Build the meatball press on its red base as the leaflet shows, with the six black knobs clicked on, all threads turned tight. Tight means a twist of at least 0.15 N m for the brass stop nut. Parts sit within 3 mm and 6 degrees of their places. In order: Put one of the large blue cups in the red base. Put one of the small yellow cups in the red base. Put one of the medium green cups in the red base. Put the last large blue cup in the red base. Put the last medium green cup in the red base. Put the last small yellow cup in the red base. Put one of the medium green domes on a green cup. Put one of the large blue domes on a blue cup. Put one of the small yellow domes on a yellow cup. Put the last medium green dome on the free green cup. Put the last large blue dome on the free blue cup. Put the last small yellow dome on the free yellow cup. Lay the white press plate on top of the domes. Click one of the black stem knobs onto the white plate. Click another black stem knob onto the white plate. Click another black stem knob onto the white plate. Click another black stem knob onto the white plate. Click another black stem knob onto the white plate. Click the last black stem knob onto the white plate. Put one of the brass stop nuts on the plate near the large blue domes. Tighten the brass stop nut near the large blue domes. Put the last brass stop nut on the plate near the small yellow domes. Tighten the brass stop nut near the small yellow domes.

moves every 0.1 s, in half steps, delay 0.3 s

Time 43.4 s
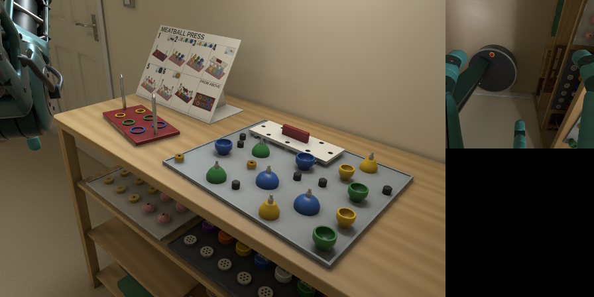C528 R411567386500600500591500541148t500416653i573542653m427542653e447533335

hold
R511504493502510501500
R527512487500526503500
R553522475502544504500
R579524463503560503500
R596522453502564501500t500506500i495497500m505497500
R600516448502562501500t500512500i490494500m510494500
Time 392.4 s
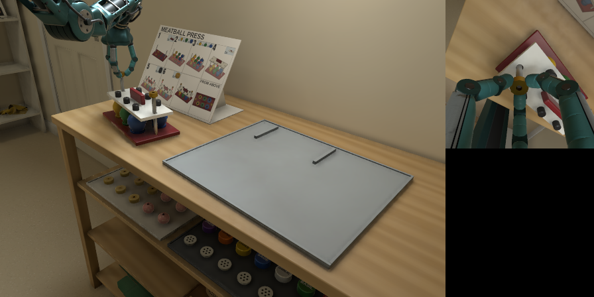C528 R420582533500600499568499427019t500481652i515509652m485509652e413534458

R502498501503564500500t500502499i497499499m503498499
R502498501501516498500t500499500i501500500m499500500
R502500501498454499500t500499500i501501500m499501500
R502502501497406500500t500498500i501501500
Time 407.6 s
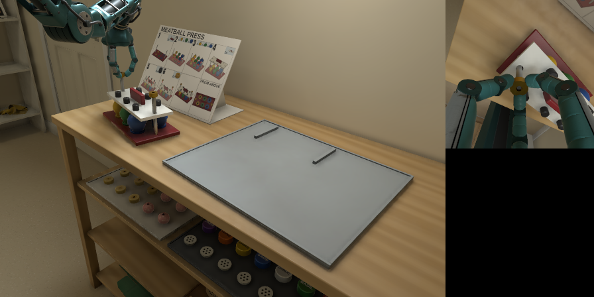C528 R420582533500600500570500428018t500482652i515509652m485509651e413534458

R500498500501568498500t500520489i475485483m523486485
R499500502500568500500t500523487i473484481m526485482
R499498502500554500500t500512494i486491492m514492492
R500498503501528498500t500501500i501500500m500500501
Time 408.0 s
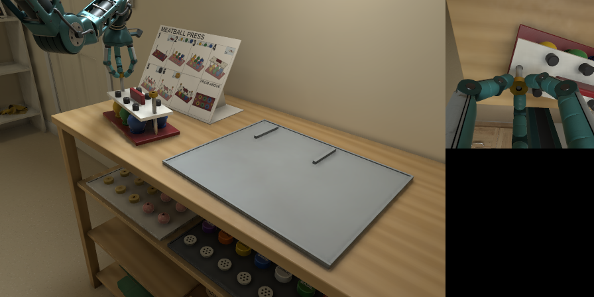C528 R420582533500600500528500404018t500482652i514508652m485509652e409539454

Rt500499500i501501500m499501500
R500500503t500499500i502501500m499501500
Rt500498500i501501500m499500499
Rt500498500i502501500m499501499
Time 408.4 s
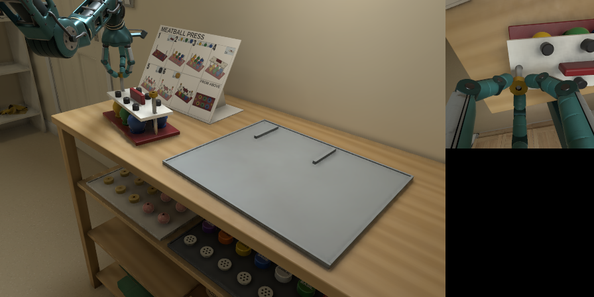C528 R420582533500600501504501400022t500480653i516509653m483510653e407540453

Rt500496500i506503500m496502500
Ri505503500m496502500
Ri503502500
Rt500499500m499500500
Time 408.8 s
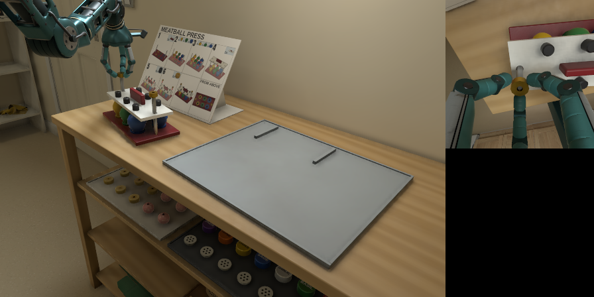C528 R420582533501600501504501400028t500477653i519511653m480511652e407540453

hold
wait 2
R500500500499462502500
R500500500499428502500t500503500i497498500m502499500
R502500501500444500500t500506500i495497500m504498500
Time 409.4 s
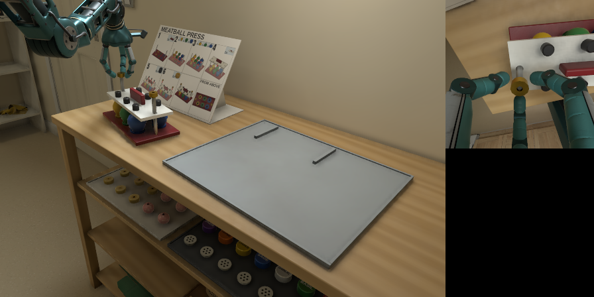C528 R420582533500600500504500400034t500475653i522513653m478513652e407540453

R500500500502478501500m504498500
Rt500506500i495497500m504498500
Rt500506500i495497500m504498500
Rt500501499i499499499m504498500
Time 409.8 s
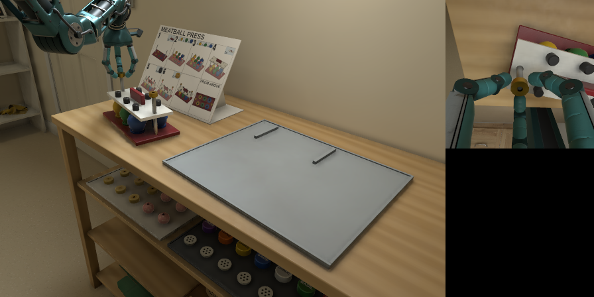C528 R420582533500600500538500407025t500480653i518510653m481511652e410538454

Rt500506497i493496496m505497497
Rt500516492i481489489m517490490
Rt500521490i475486485m522487486
hold
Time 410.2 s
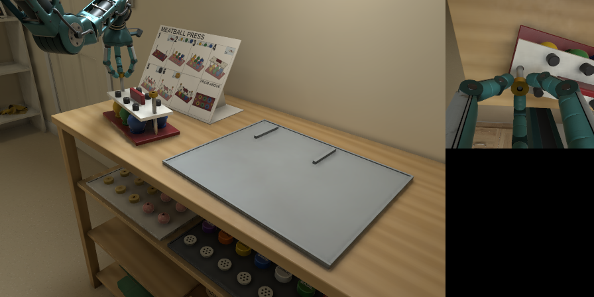C528 R420582533500600500538501407021t500482653i517510653m483510653e410538454

R500498497500502500500t500521489i475485483m525486484
R500498497498516499500t500523487i472484480m527484481
R500498497498532499500t500525485i470482477m530483478
R500498497500540500500i470483478
R498498499500540500500t500519490i476486485m524486485
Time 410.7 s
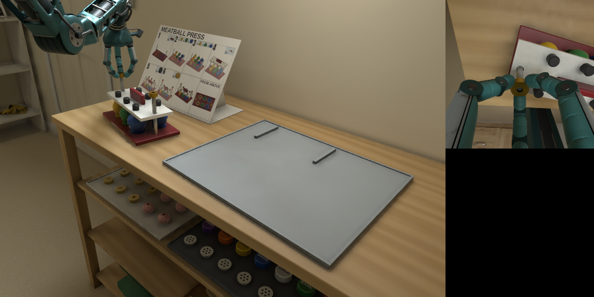C528 R420582533500600500536500407018t500484652i515508652m484509652e410538454

R498498499500526500500t500507497i492495496m509495496
R499498502501512498500t500501499i501501500m499500500
Rt500501499i502501500m498501500
Rt500500499i502501500m498501500
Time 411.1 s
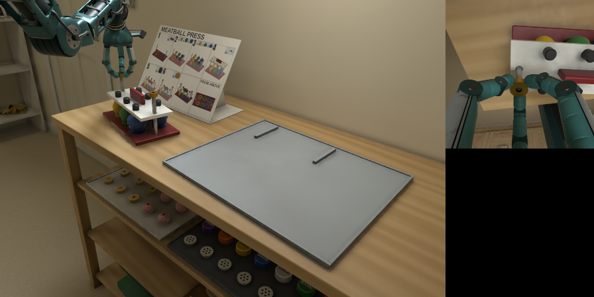C528 R420582533500600499512500401018t500482653i514508652m484509652e408539453

Rt500499500i501501500m498501500
Rt500494500i504502500m495503500
Rt500494500i505503500m495503500
Ri504502500m497502500
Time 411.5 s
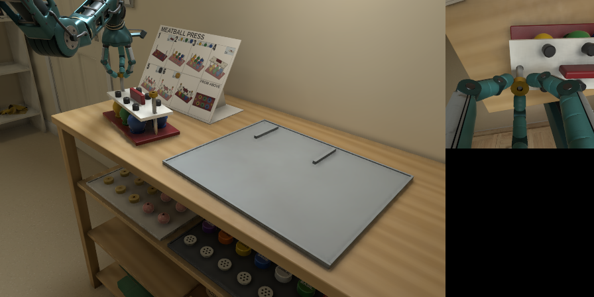C528 R420582533500600500509500400024t500481652i517510653m481511652e408540453

Rm500500501
Rm501499500
hold
hold
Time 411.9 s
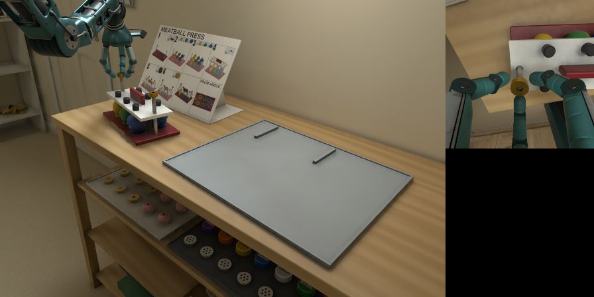C528 R420582533500600500509500400035t500475653i522513653m477513652e408540453

R500480497
R498460496
R496448486502500501500
R495448469504498501500t500497500i502501500m498501500
R491450443506498500500t500492500i507504500m493504500
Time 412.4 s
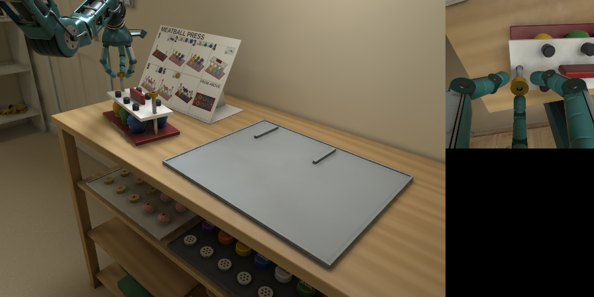C528 R420580533500600500509500400034t500475652i522513653m478513652e408539453

R485454419507498501500t500488500i511506500m489506500
R483462409509498502500
R483470409507498501500
R487478429504498501500
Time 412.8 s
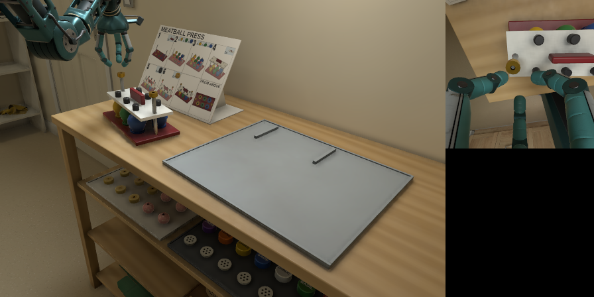C528 R419569525500600504510504401044t500469653i526515653m474515652e407544446

R492486451502498501500
R495494475
hold
hold
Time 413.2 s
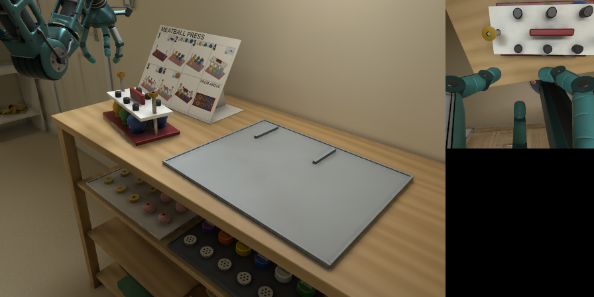C528 R416563508500599510511510401059t500462653i533519653m467519652e405550435

hold
hold
hold
hold
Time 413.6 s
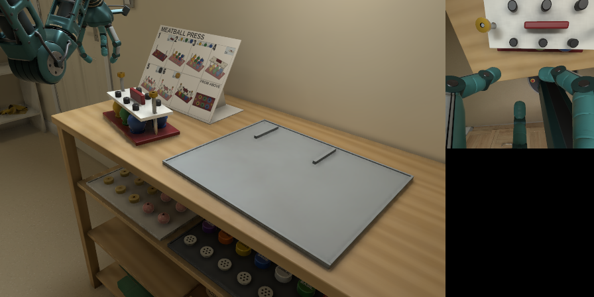C528 R415562506499600510512510401059t500462653i533519653m467519652e405550435

hold
hold
hold
hold
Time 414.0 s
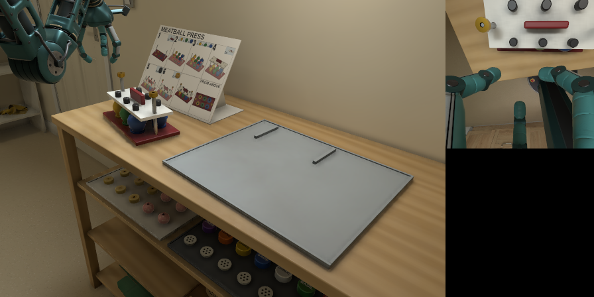C528 R415562506499600510512510401059t500462653i533519653m467519652e405550435

hold
hold
hold
